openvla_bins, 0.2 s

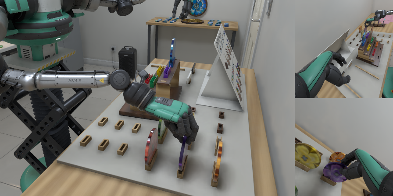R 98 103 623, 34 88 33, 89 -19 -41, 4, tips 15 37 124, 24 56 125, 6 55 126, -10 40 62, -21 40 56. L 156 -419 1215, -31 92 22, -60 -37 71, 40, tips 15 -19 125, 23 -74 125, 6 -74 125, -10 -40 66, -22 -39 59. Base. Camera 501, 1 -89 -46

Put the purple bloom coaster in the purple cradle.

126 111 126 128 128 128 0 128 128 128 128 128 128 128 127 127 128 128 127 128 128 128 128 128 128 128 128 128 107 128 128 128 128 128 128 128 128 128 128 128 128 128 128 128 128 128 128
